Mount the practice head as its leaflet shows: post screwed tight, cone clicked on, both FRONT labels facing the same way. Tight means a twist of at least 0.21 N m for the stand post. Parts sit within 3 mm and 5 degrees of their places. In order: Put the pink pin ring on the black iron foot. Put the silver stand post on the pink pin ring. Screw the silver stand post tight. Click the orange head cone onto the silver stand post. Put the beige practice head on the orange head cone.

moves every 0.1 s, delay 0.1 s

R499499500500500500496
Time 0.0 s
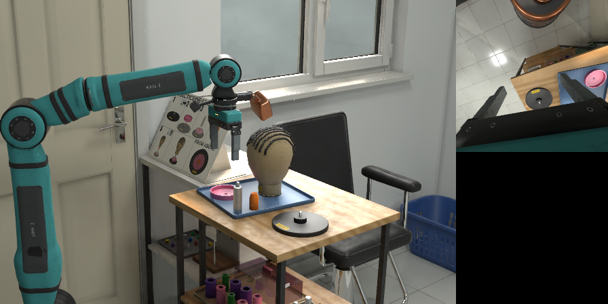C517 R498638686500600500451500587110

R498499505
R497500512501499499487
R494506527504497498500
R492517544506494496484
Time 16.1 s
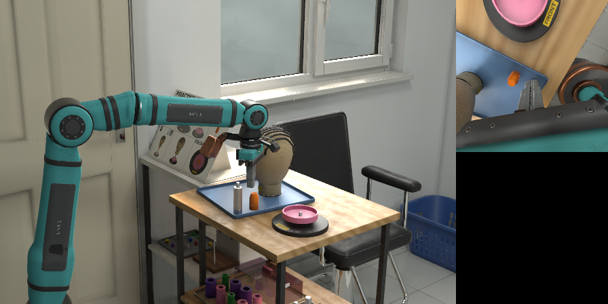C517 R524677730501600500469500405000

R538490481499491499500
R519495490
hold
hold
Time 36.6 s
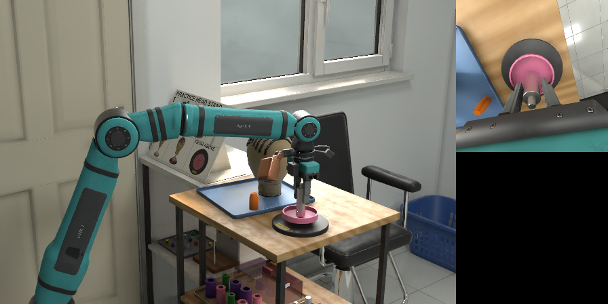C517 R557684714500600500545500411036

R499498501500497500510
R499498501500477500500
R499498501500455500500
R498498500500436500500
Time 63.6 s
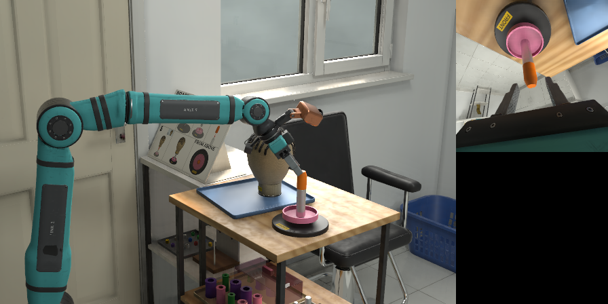C517 R552658716561579504494499600054

R441500533505486485500
R441516542507482480528
R448531549509480476500
R456538553511480475520
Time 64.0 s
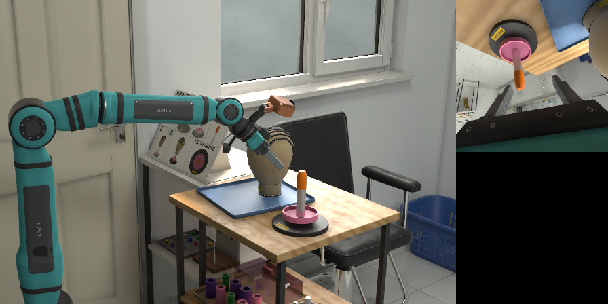C517 R535658726571568518479497598090

R467535547510484479500
R477528537507489485500
R485521529505493489500
R488518528504494491500
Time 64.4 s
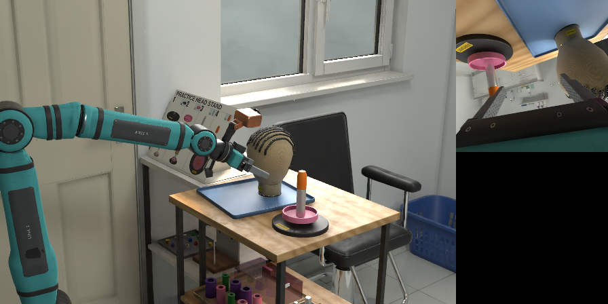C517 R525669740580548536462495592110

R489517529504494491500
R488522541503494490500
R487526555503494488500
R488527564502495489500
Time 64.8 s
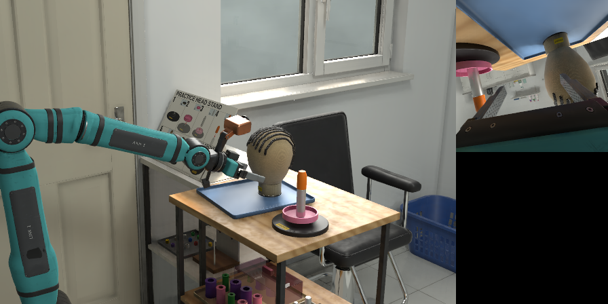C517 R522675751582538543455496589110

R491524564500498491500
R496516552
R502510537499500497500
R505504522
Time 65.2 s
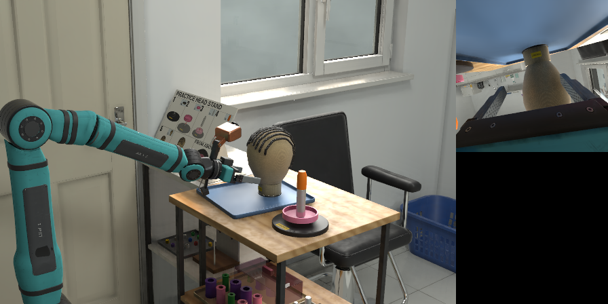C517 R520683770584530545453500588110

R505501511
R503500505
R502500501
hold
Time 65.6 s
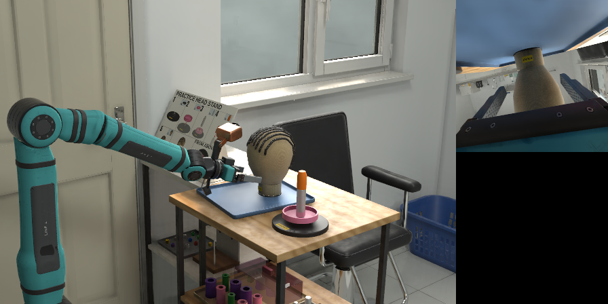C517 R521684774584530545453500588110

hold
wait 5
R500499499
hold
hold
